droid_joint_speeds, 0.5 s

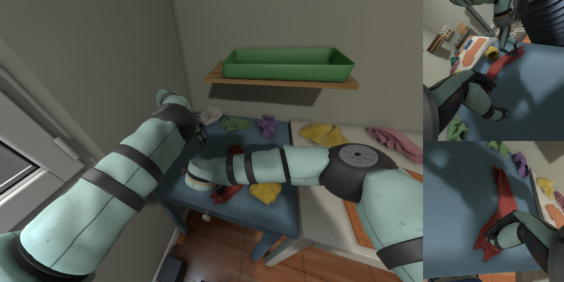R joints 108 8 -94 83 -138 102 -80, 456 116 757, -20 12 -97, 83 -50 -23, 0, tips 14 38 102, 19 46 105, 4 45 104. L joints 115 9 131 61 49 129 -8, 609 249 842, 0 0 -100, 15 99 0, 52, tips 13 -7 105, 18 -72 106, 3 -72 105. Torso joints 145. Base. Head 17 29. Camera 218 28 1258, 68 26 -68, 29 -96 -8

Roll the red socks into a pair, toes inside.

[-0.07, 0.07, 0.11, -0.01, 0.13, -0.07, -0.09, 0.79, -0.007, -0.063, 0.021, 0.000, 0.043, 0.014, -0.002, 0.028, 0.008, 0.00, 0.00, 0.00, 0.01, 0.00, 0.00, 0.00, 0.35, 0.000, 0.000, 0.000, 0.000, 0.000, 0.000, 0.000, 0.000, 0.000, 0.000, 0.000, 0.000, 0.000, 0.00, 0.00]
